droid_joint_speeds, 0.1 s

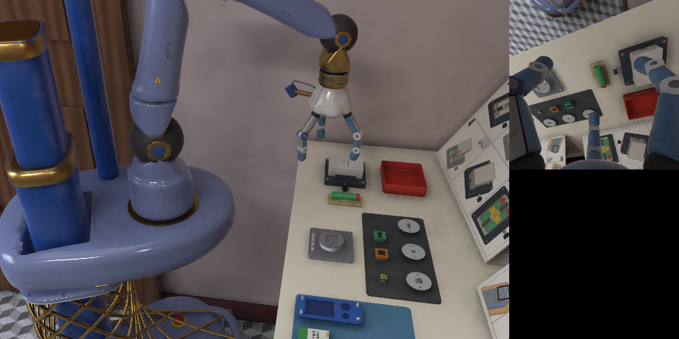R joints 0 4 -8 114 0 62 -27, 420 -50 140, 0 0 -100, 95 32 0, 111, tips 0 -65 147, 55 31 148, -55 31 148. Torso joints 418. Base. Camera 30 -908 681, 22 81 -54, 97 -25 2

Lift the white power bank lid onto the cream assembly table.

[-0.33, 0.44, 0.09, -0.47, 0.04, 0.02, 1.60, 0.18, 0.000, 0.000, 0.000, 0.000, 0.000, 0.000, 0.000, 0.000, 0.000, 0.000, 0.000, 0.000, 0.00]
